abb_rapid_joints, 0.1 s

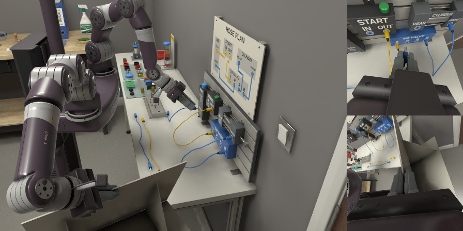R joints 84 50 18 50 -146 -101 -103, 223 -588 309, 49 61 -62, 36 -79 -49, 7. L joints -33 18 37 112 32 -36 -9, 471 7 226, 73 -9 -68, -13 -99 0, 13. Torso joints 819. Base. Camera 367 -1121 847, 2 86 -51, 100 -2 0
T_ROB_R: MoveAbsJ [84.2,50.0,18.4,50.4,-146.1,-100.8,-102.6], vmax, fine, tool0;
T_ROB_R: g_MoveTo 7.0;
T_ROB_L: MoveAbsJ [-32.5,18.3,37.2,111.8,32.0,-36.0,-9.4], vmax, fine, tool0;
T_ROB_L: g_MoveTo 12.7;
Set_torso [819.0];
Set_base [0.0,0.0,0.0];

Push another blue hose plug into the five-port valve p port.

T_ROB_R: MoveAbsJ [84.3,50.2,18.2,50.3,-146.1,-101.2,-102.4], vmax, fine, tool0;
T_ROB_R: g_MoveTo 0.4;
T_ROB_L: MoveAbsJ [-41.5,28.1,32.0,104.6,52.5,-36.6,-16.1], vmax, fine, tool0;
T_ROB_L: g_MoveTo 0.0;
Set_base [0.1,0.1,0.0];
